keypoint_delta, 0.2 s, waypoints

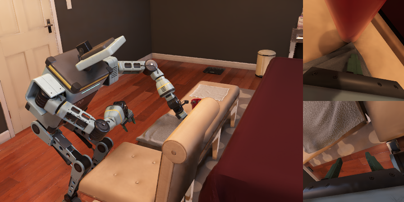R -187 1004 1760, 25 91 33, -66 41 -63, 71. L 237 1049 1879, 54 82 16, 30 -1 -95, 0. Camera 1546, -2 42 91, 100 4 0

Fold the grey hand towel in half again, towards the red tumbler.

R500500500501500499500500500 L502501503501500500501500500
